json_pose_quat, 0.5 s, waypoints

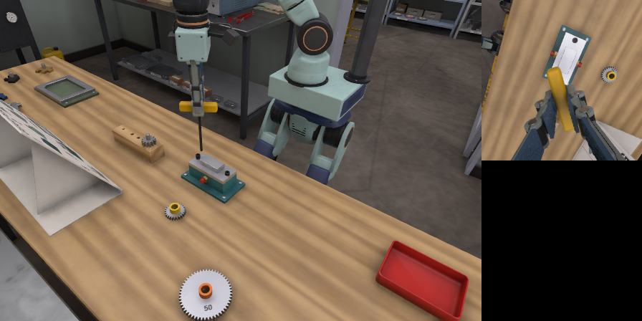R 503 -40 227, 0 1 -100, 78 62 1, 17. Base. Camera 964 439 596, -62 -47 -63, -62 78 3
{"arm": {"position": [0.503, -0.040, 0.227], "rotation": [0.000, -0.436, -0.900, -0.004], "gripper": 0.017}, "base": [0.000, 0.000, 0.000]}

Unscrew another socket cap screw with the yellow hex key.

{"arm": {"position": [0.502, -0.018, 0.232], "rotation": [-0.002, -0.849, -0.529, -0.003], "gripper": 0.000}}
